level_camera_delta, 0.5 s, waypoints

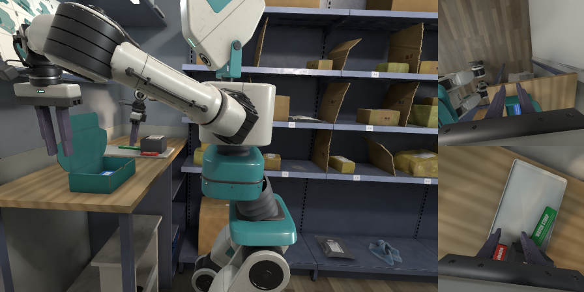R -447 271 1248, -20 98 4, -15 -7 99, 55. L -400 159 594, 1 99 12, -100 0 4, 30. Base. Camera 339, 1 21 98, 100 -4 0

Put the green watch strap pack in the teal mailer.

R486515596504539498500 L500500500500500500500 B500500500
